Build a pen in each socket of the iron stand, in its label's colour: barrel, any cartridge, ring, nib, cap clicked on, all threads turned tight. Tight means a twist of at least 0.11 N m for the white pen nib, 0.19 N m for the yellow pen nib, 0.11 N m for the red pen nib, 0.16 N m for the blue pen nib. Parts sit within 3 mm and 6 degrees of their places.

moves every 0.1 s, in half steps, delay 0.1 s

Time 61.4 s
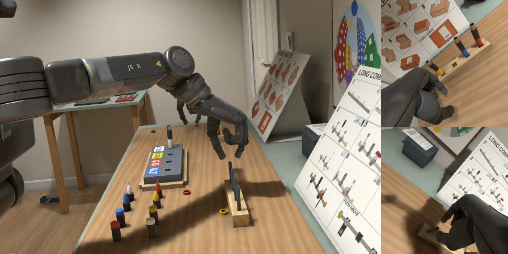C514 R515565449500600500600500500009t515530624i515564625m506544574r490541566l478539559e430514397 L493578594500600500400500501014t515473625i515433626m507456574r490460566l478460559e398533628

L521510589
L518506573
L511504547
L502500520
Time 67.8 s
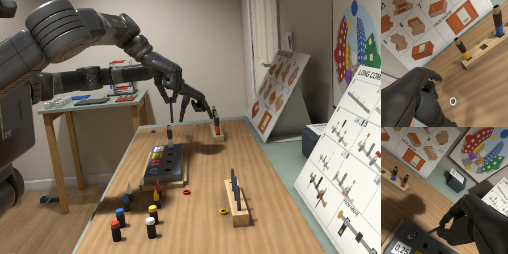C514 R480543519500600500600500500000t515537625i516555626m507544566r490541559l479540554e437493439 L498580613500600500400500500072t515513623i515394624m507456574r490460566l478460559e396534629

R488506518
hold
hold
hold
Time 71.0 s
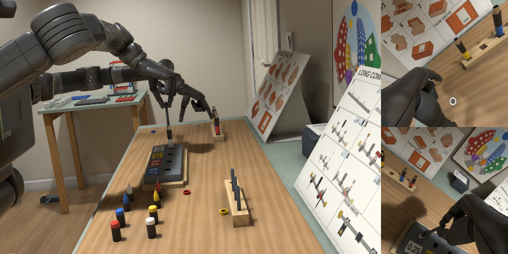C514 R477547522503600501600497500000t515537625i516555626m507544566r490541559l479540554e437494443 L498580613500600500400500500072t515513623i515394624m507456574r490460566l478460559e397534629

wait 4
Rt501505498i501494498
Rt500502499i500498499
Rt500499500i500501500
Rt500499500i500502500
Rt500498500i500502500
Rt500498500i499502500
Rt500495500i499506500m500500501r500500501l500500501
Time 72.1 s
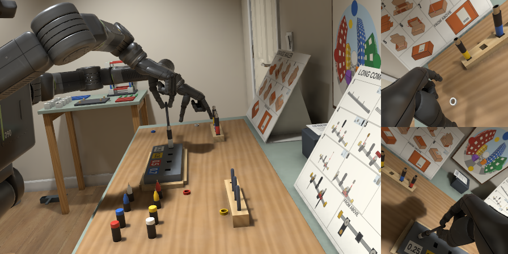C514 R477547523503600501600497500000t515535625i516557626m507544566r490541559l479540554e437494443 L498580613500600500400500500072t515513623i515394624m507456574r490460566l478460559e397534629

Rt500494500i499507500m500500502r500499503l500500502
Rt500496500m500500502r500499505l500500503
Rm500500502
Rm500500502l500500502
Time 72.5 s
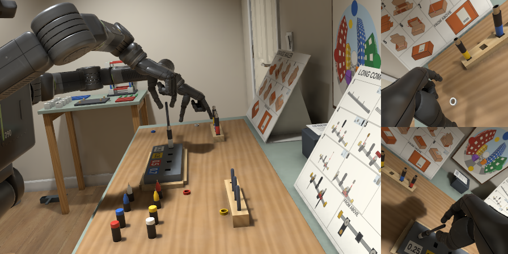C514 R477547523503600501600497500009t514530625i515563626m507544568r491540562l478540556e437494443 L498580613500600500400500500072t515513623i515394624m507456574r490460566l478460559e397534629

Rm500500502r500500502l500500502
R498492499m500500502
R498468499m500500502
R497448497m500500502l501499501
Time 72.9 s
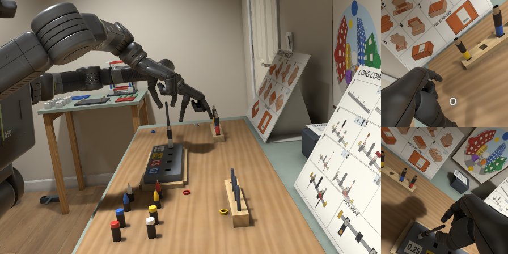C514 R478546523503600501600497500010t515529625i515565626m507544571r491540566l478540559e437494443 L498580613500600500400500500072t515513623i515394624m507456574r490460566l478460559e396534629

R497456497i500499499m500500502
Rm499500502
hold
Rm500500502
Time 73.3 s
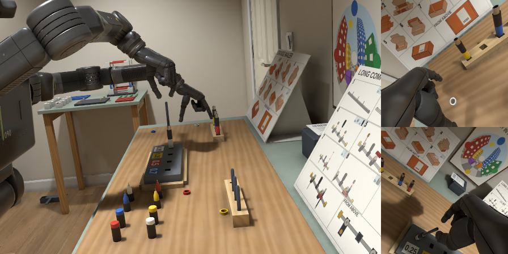C514 R477540523503600501600497500009t515529625i515564625m506544573r491540566l479539559e436491443 L498580613500600500400500500072t515513623i515394624m507456574r490460566l478460559e396534629

R497498497m500500501
hold
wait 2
Rt512505500i500508501m500500502r500500501
Rt537521493i498538498m499507527r499499513l500499504
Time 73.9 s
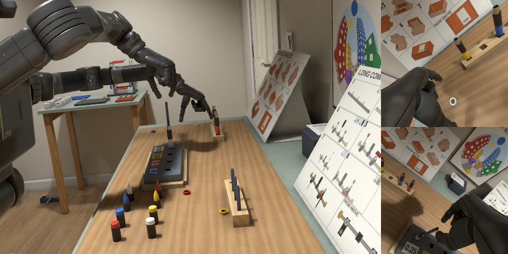C514 R477540523503600501600497500009t515529625i515564625m506544574r491540566l479539559e436491443 L498580613500600500400500500072t515513623i515394624m507456574r490460566l478460559e397534629

Rt549539478i504560487m497546551r496523546l497504525
Rt537553463i510562476m498599530r491573549l488535544
Rt506555456i508537479m499600497r493603514l485574528
Rt491537470i508520483r496575489l484573502
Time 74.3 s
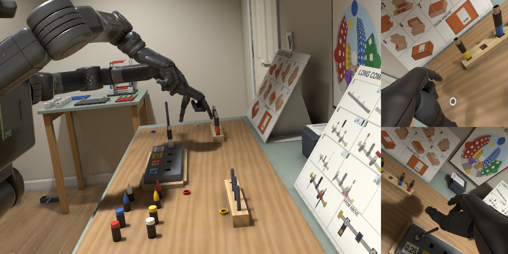C514 R477540523503600501600497500026t567566605i519622615m504591627r487564614l478545588e436491443 L498580613500600500400500500072t515513623i515394624m507456574r490460566l478460559e397534629

Rt490517485i504509491r501530484l489543485
Rt493506497m501505495r500509491l497514490
Rt496502500i501502498r500507493l498506494
R498500499500500497500l499504496
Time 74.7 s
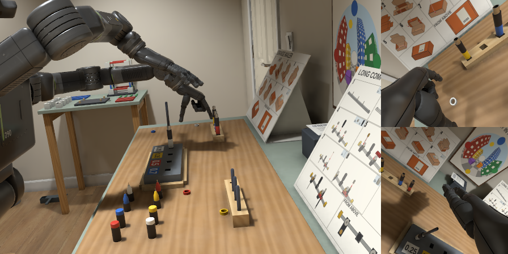C514 R477540523503600501600497500030t558602575i526643598m504653603r483639603l462617590e436491443 L498580613500600500400500500072t515513623i515394624m507456574r490460566l478460559e397534629

R507518501498500486500t499501500l499504496
R519542502500500472500
R527560504498500460500t499501499
R532566505498502455500t498501500e509520527
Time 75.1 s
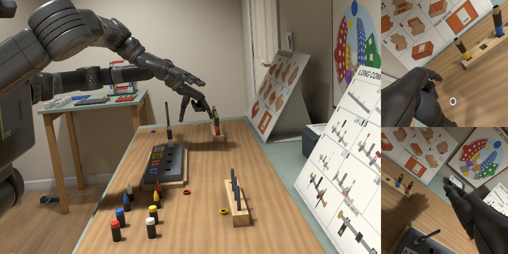C514 R480544523513599501599487500030t556604575i527643597m505654602r483645598l460622585e437493443 L498580613500600500400500500072t515513623i515394624m507456574r490460566l478460559e397534629

R531566507499500453500t501500500e510524536
R526562506499500456500t499500500e515540535
R515554504500500472500e521556522
R504548501t500500499e523564506 Le500500500
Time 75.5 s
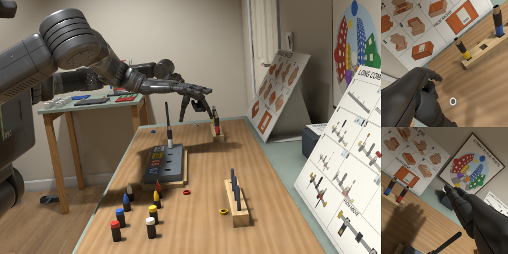C514 R487557525543590500590457500030t556604574i527643597m505654602r483645598l460623585e439498449 L498580613500600500400500500072t515513623i515394624m507456574r490460566l478460559e397534629

R501540498t501500500e520562498
R498534499e517560495
R497534500e513556500
R497540497e510550500
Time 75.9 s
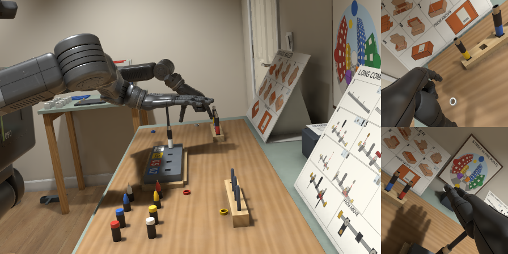C514 R489566525547588500588453500030t556604574i527643597m505654602r483645598l460623585e443510449 L498580613500600500400500500072t515513623i515394624m507456574r490460566l478460559e397534629

R498544496t501500500e506536505
R500546497e506542502
R500546497e506550502
R498546496t499500500e506552499
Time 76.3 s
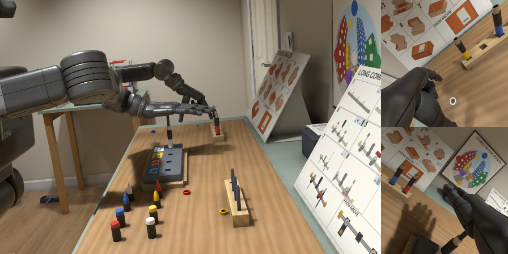C514 R488572525547588500588453500030t557604574i527643597m505654602r483645598l460623585e444518449 L498580613500600500400500500072t515513623i515394624m507456574r490460566l478460559e397534629

R498544496e503538503
R500542497e501528508
R500532497
Rt498501500
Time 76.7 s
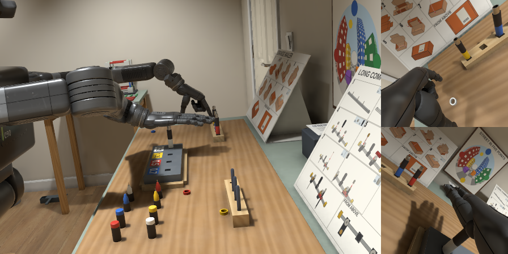C514 R488580525547588500588453500030t557603574i527643597m505654602r483645598l460623585e445525449 L498580613500600500400500500072t515513623i515394624m507456574r490460566l478460559e397534629

Rt500500501
R498512496t501500500
Rt501500500
hold
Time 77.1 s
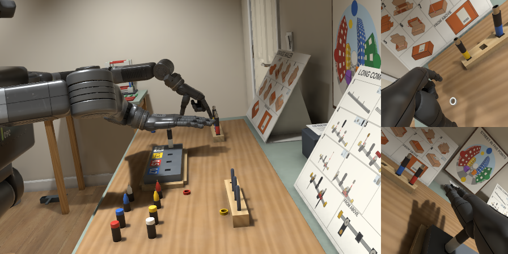C514 R488581525547588500588453500030t557604574i527643597m505654602r483645598l460623585e445526449 L498580613500600500400500500072t515513623i515394624m507456574r490460566l478460559e397534629

R498514496t499500500
R498518496t501500500
R498522496t499500500e500524503
R500528497e500530503
R501498498500500500500t499500500e500500503
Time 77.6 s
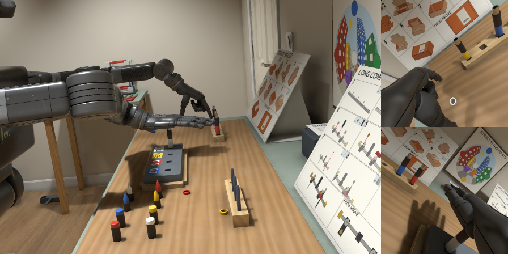C514 R488581526547589500589453500030t556604574i527643597m505654602r483645598l460623585e445527449 L497580613500600500400500500072t515513623i515394624m507456574r490460566l478460559e397533629

R500498497
hold
R498502496501500496500
hold
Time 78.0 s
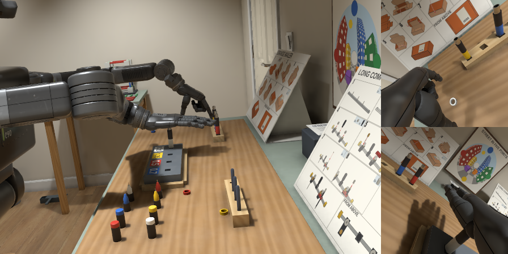C514 R489580526546589500589454500030t555604574i527643597m505654602r483645598l460623585e445526449 L498580613500600500400500500072t515513623i515394624m507456574r490460566l478460559e397534629

hold
hold
hold
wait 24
R494470485500500503500 Lt500490502i500511502
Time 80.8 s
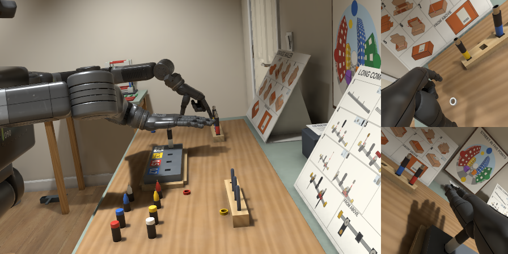C514 R488580525547589500589453500030t555604574i527643597m505654602r483645598l460623585e445527449 L498580613500600500400500500072t515513623i515394624m507456574r490460566l478460559e397534629

R488440470501500508500 Lt500485502i500516501
R478432441502500514500e496452435 Lt500485499i500516496
R465450416501500518500e492458411 Lt500489494i500512489
R456472398499500520500e486472399 Lt500490488i501512484
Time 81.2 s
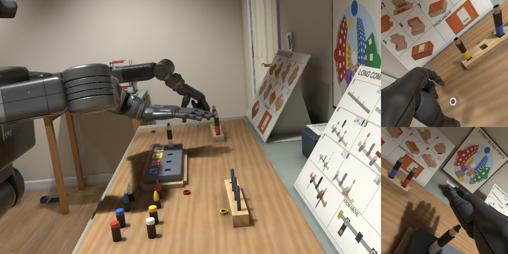C514 R486572520541591500591459500030t555604574i527643597m505654602r483645598l460623585e445521442 L498580613500600500400500500050t515499624i515411624m507456574r490460566l478460559e397533629

R453490393499500520500e480484394 L497500497t501489485i501510488
R454500391499500520500e473492393 L498516499t501490488i501510494
R455502392499500520500e465496393 L498532499t501488493i501509498
R454502394499500520500e457496394 L498524499t501490497i501506499
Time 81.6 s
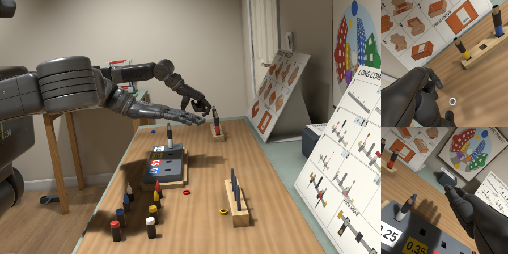C514 R477569499529596500596471500030t555604574i527643597m505654602r483645598l460623585e441517420 L498581613500600500400500500029t516484609i516425608m507456574r490460566l478460559e396534629

R454502394499500520500e447494396 L498506499t500496499i500503500
R455502392499500520500 Li500501500
R455504392499500520500 Lt500501500
R454504394501500518500 Lt500498500
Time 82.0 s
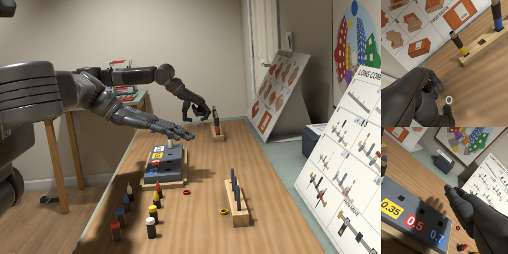C514 R468570477516599500599484500030t555604574i527643597m505654602r483645598l460623585e431516398 L498585613500600500400500500018t517477606i517431608m507456574r490460566l478460559e396534629

R456502398501500518500 Lt500499499i500503499r500500499
R462500410500500516500e416504425 Lt500499500i500501500r499500500
R471500431500500510500 Lt500499500i500501500r499500500
R482500462 Li500499500r500500501
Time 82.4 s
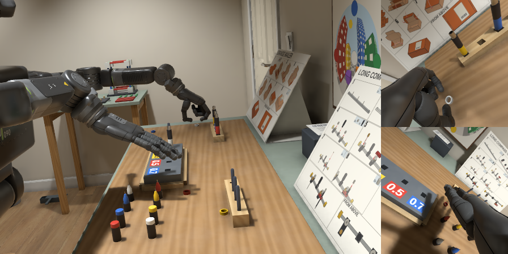C514 R459571456503600500600497500030t555604574i527643597m505654602r483645598l460623585e414518379 L498585612500600500400500500016t517476606i517433607m507456574r490460566l478460559e396535629

R494500485 Li500499500
hold
hold
hold
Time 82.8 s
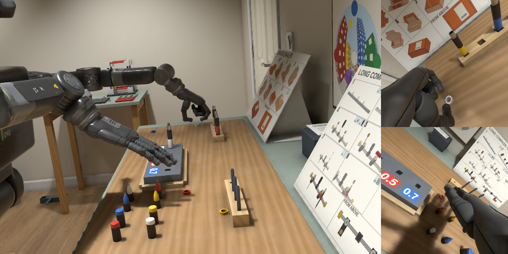C514 R457571452502600500600498500030t555604574i527643597m505654602r483645598l460623585e409519375 L498585613500600500400500500015t517474606i517432607m507456574r490460566l478460559e396535629

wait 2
Rt503498501i499498502m500499501
Rt519481512i496491510m499479516r500491508l500499502
Rt522453530i492478519m499432522r502455523l502481514
Rt499425544i490468522m501400490r505411506l511438514
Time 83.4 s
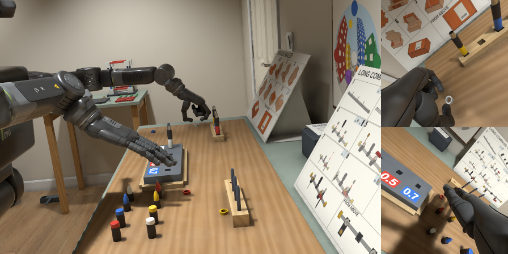C514 R457571452501600500600499500030t562600577i525641600m505648607r483643600l460623585e409519375 L498585613500600500400500500015t517474606i517432607m507456574r490460566l478460559e396535629

Rt456411539i493472516m502418454r507410462l517421484
Rt441429520r506445451l513443461
Rt459457503m502493480l510479465
Rm500499494r500498491l505498486
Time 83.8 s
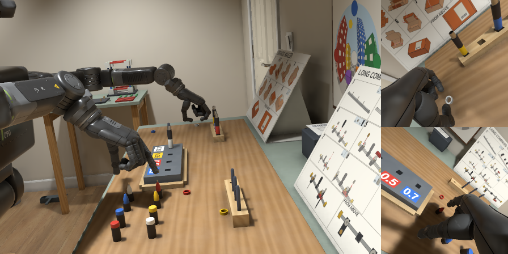C514 R457571452501600500600499500055t537506626i516607623m506544581r490541579l475541578e409519375 L498585613500600500400500500015t517474606i517432607m507456574r490460566l478460559e396535629

R497498497t492494498m500500497r500500494l502500494
Rl501500496
Rr500501496
L498500499
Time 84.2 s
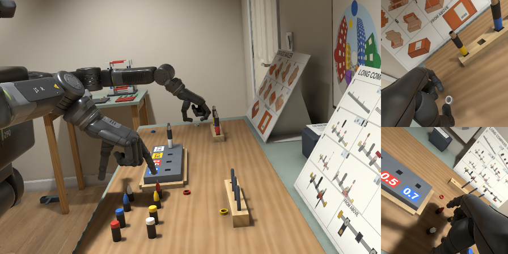C514 R457571451501600500600499500072t516488623i516606623m506544575r490540568l479539561e409519375 L498585613500600500400500500015t517474606i517432607m507456574r490460566l478460559e396535629

Rl500500499 L498514499
L498532499
L498528499
hold
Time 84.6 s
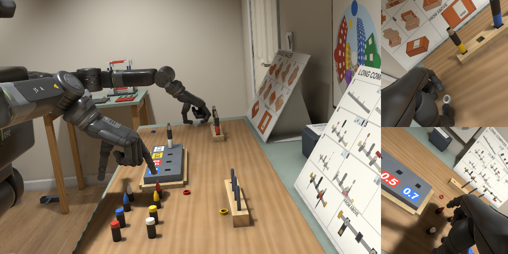C514 R457571451501600500600499500072t515488623i516606623m506544574r490540566l479539560e409519375 L498588613500600500400500500015t517474606i517432607m507456574r490460566l478460559e397536629

Lt501500500
hold
Li500499501
hold
Lt500495500i500504501
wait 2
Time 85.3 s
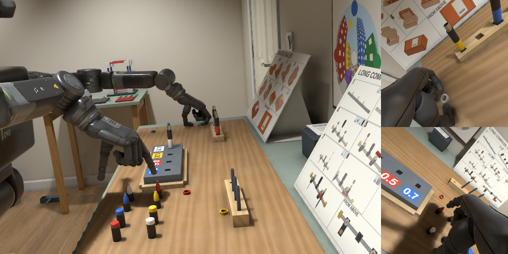C514 R457571451501600500600499500072t515488623i516606623m506544574r490540566l479539560e409519375 L498589613500600500400500500014t517474606i517433607m507456574r490460566l478460559e397536629

Lt500498500i500504500
Li500504500
Lt500498500i500504500
Lt500497501i500504501
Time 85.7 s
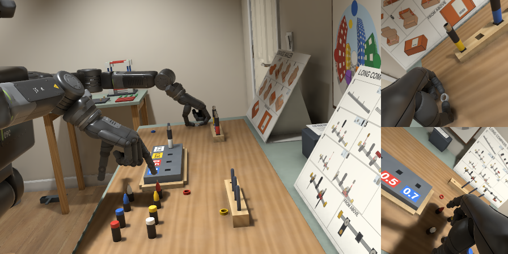C514 R457571451501600500600499500072t515488623i516606623m506544574r490540566l479539560e409519375 L498589613500600500400500500007t517469606i518438607m507456574r490460566l478460559e397536629

Lt500501500i500500501
Lt500500499i500500499m500500499r500500498l501500499
Lt500499499i500502499m500500498r500500497l501500498
L497488497m500500497
